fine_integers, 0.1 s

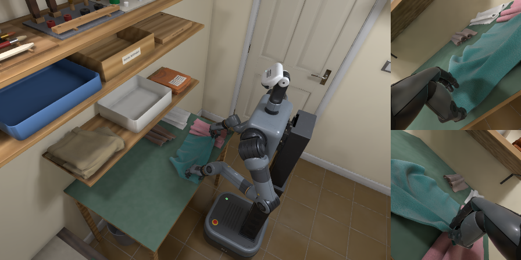R 377 -173 90, 6 0 -100, 99 15 6, 2, tips 18 30 123, 24 48 124, 6 48 125, -13 47 121. L 341 163 40, 6 0 -100, -100 3 -6, 50, tips 17 -13 124, 27 -80 125, 6 -80 125, -16 -80 121. Base. Camera -8 998 1365, 29 -64 -71, -88 -47 7
37728,-17301,8995,20175,23477,699,203,1758,2961,12269,2356,4810,12402,560,4817,12531,-1258,4725,12104,34072,16322,3975,-21643,22206,-626,5040,1683,-1327,12362,2655,-7989,12470,560,-8045,12462,-1556,-8016,12087,0,0,0

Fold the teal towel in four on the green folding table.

37727,-17277,9001,20176,23477,690,0,2072,6111,10967,2247,2901,11378,560,3717,11923,-1302,4714,12106,33961,16313,2508,-21632,22212,-635,5032,1649,-1282,12383,2663,-7970,12469,560,-7977,12454,-1592,-7977,12099,0,1,1
